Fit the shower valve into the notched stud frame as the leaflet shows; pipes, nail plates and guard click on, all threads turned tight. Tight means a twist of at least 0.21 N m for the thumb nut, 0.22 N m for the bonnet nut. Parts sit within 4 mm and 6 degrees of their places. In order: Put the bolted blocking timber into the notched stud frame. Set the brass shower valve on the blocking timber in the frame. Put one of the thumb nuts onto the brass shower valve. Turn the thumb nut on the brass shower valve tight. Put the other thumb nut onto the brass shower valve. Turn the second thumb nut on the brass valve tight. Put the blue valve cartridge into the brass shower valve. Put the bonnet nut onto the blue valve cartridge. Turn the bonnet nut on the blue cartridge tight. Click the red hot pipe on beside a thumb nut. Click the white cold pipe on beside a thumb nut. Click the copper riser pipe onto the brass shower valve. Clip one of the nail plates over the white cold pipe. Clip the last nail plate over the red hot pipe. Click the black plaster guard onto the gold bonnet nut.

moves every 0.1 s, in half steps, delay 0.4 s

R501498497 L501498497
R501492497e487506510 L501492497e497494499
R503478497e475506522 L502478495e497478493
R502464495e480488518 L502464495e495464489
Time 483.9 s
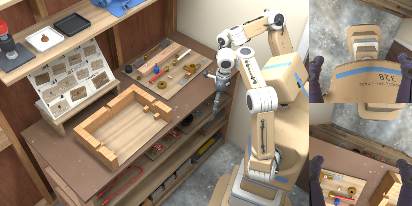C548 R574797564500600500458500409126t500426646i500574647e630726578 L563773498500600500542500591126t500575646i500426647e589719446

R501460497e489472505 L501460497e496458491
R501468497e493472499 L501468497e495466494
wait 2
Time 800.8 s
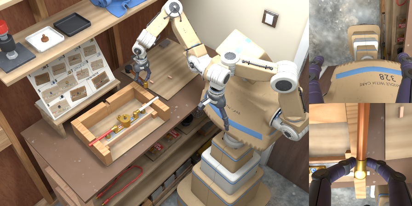C548 R470820578500600500578500563012t500486644i500515646e512729611 L550765465500600500434500575126t500575646i500426647e611710466

B529498512
B536498516
B540499518
B540499518
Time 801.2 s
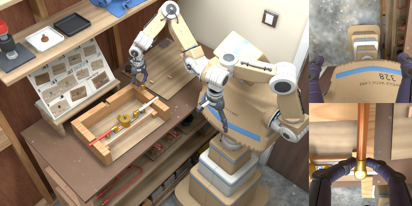C548 R466819573499600500577501564012t500486644i500515646e506729606 L549764462500600500433500574126t500575646i500426647e607711463

B537498516
B530498513
B522499509
B512500505
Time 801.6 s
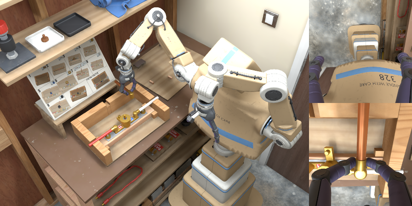C548 R450820555500600500574500568012t500486644i500515646e489729591 L537765448500600500429500571126t500575646i500426647e598711453

hold
Rt500529484i500456469
hold
hold
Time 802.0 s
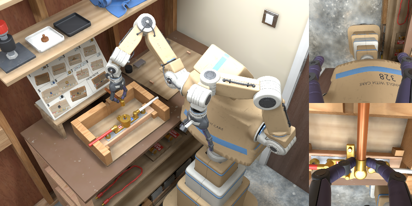C548 R442820545500600500572500570012t500486644i500515646e481729583 L532765441500600500427500569126t500575646i500426647e593710448

hold
hold
hold
R497516503505500502500
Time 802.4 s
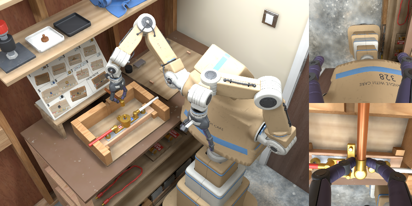C548 R442820546500600500572500570012t500486645i500515646e480729582 L533765441500600500427500569126t500575646i500426647e592711447

R492538506508502503500
R493548503
R499546503
R503528501
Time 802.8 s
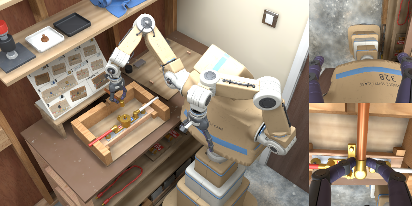C548 R441821546499600501572500570012t500486645i500515646e479730581 L533765441500600500427500569126t500575646i500426647e592711447

R504508500
hold
hold
hold
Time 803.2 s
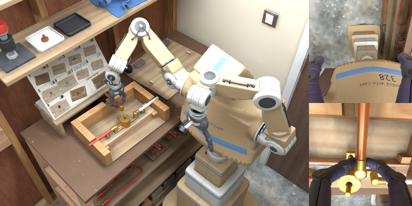C548 R440831547499600503572498569012t500486645i500515646e473734581 L532765441500600500427500569126t500575646i500426647e592711447

hold
R501496502
R498498501
hold
hold
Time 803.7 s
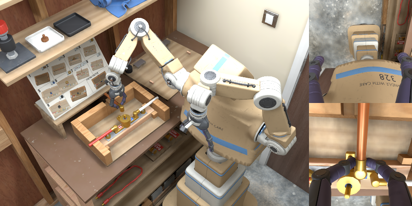C548 R440831546499600503572499569012t500486645i500515646e473734581 L533765441500600500427500569126t500575646i500426647e592711447

hold
R497498493503500501500
R488500483
R484502479
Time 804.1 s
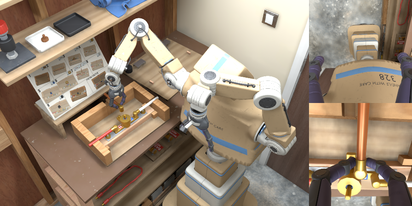C548 R439831547499600503572499569012t500486645i500515646e473734581 L533765441500600500427500569126t500575646i500426647e592711447

R486502480
R492508488
R500512496
R502512499
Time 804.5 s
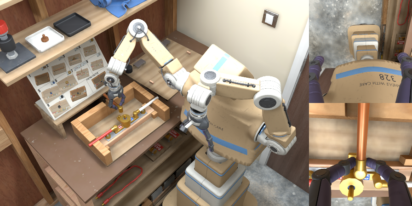C548 R437832544499600504572498569012t500486645i500515646e470735577 L533765441500600500427500569126t500575646i500426647e592711447

R503510501
R503508501
R504504500
R504502500
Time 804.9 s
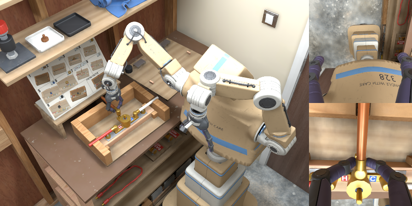C548 R436834542499600504572498569012t500486645i500515646e468736575 L533765441500600500427500569126t500575646i500426647e592711447

R502502499
R502504499
R503506501
hold
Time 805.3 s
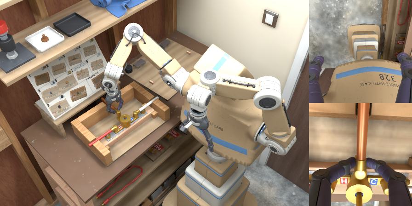C548 R436837542499600504572498569012t500486645i500515646e467737576 L532765441500600500427500569126t500575646i500426647e592711447

R504498500
hold
hold
hold
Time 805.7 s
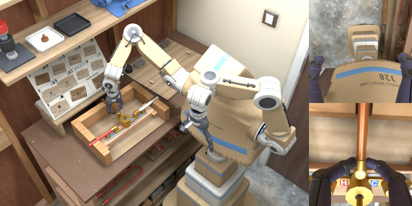C548 R435838542499600504572498569012t500486645i500515646e466738576 L533765441500600500427500569126t500575646i500426647e592711447

hold
R503502501
R504508500
R504512498
R502514499
R503516501
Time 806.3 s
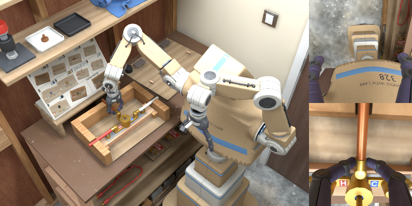C548 R436838542498600504572498569012t500486645i500515646e466738576 L533765441500600500427500569126t500575646i500426647e592711447

R503518501
R503518501t500529483i500457472
hold
R504506500
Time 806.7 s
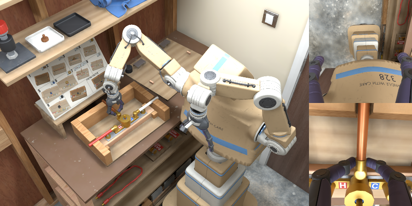C548 R436841542498600504572498569012t500486644i500514645e465740575 L533765441500600500427500569126t500575646i500426647e592710447

R504496500
R504490500
R504486500
R504486500
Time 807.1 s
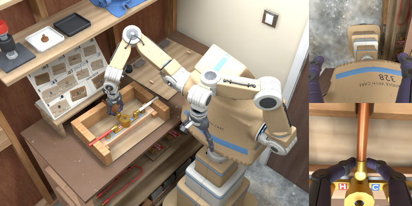C548 R435841542498600505572498569011t500487644i500515645e464740575 L533765441500600500427500569126t500575646i500426647e592711448

hold
hold
hold
Rt500523488i500465480
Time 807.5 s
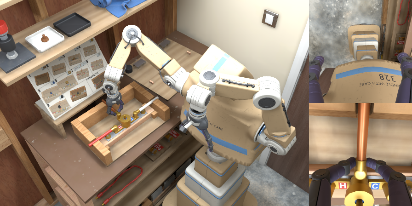C548 R436840542499600504572498569012t500486644i500515646e465739575 L532765441500600500427500569126t500575646i500426647e592711447

Rt500508497i500487495
Rt500499500i500501500
Rt500497500i500503500
Rt500496499i500504499
Rt500494500i500506500
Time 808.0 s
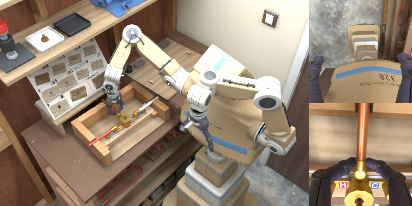C548 R436840542499600504572498569013t500485645i500515646e465739575 L532765441500600500427500569126t500575646i500426647e592710447

hold
hold
R503498501t500498501
hold
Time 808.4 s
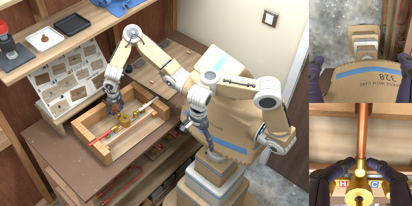C548 R436839542498600504572498569022t500480645i500519646e466739575 L533765441500600500427500569126t500575646i500426647e592710447

hold
R504476500t500494500i500507500
R504456500t500486500i500514500
R504454500495500498500
R503462501492500497500
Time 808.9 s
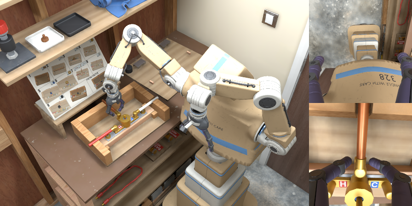C548 R436839542498600504572498569030t500476646i500523646e465739576 L533765441500600500427500569126t500575646i500426647e592711447

R501478502495500498500
R502490499497500499500
hold
hold
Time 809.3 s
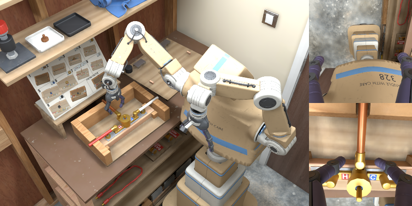C548 R436831542499600501572500569055t500463646i500535646e470735578 L533765441500600500427500569126t500575646i500426647e592711447

hold
hold
hold
R505498502
hold
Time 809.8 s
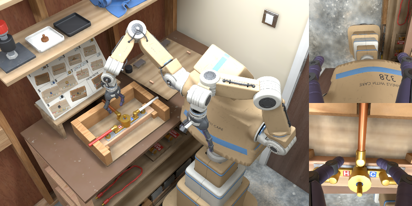C548 R436830542500600500572500569057t500463646i500536646e470735578 L533765441500600500427500569126t500575646i500426647e592711447

hold
hold
R502496499 B497500500
B488500500
B475500500
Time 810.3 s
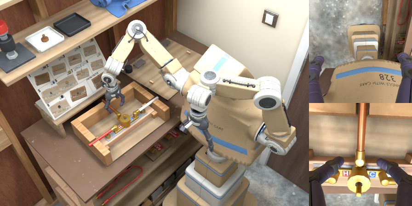C548 R436831542500600500572500569057t500463646i500536646e470735579 L533765441500600500427500569126t500575646i500426647e592711447

B462500499
B451500499
B443500499
B438501499
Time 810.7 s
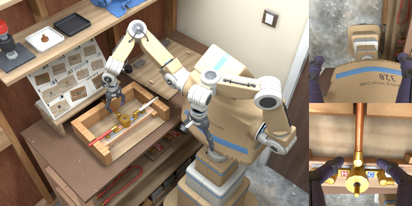C548 R439831545500600500572500569057t500463646i500536646e474735583 L535765444501600500427500569126t500575646i500426647e596710451

B436501499
B437500499
B442500499
B449500499
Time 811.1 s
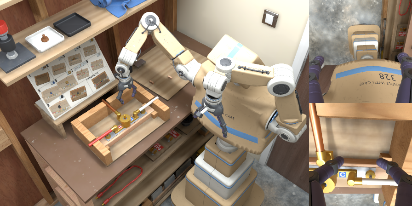C548 R456830563500600500573500569057t500463646i500536646e490735599 L552765462500600500428500569126t500575646i500426647e612710468

B462500499
B474500500
B487500500
hold
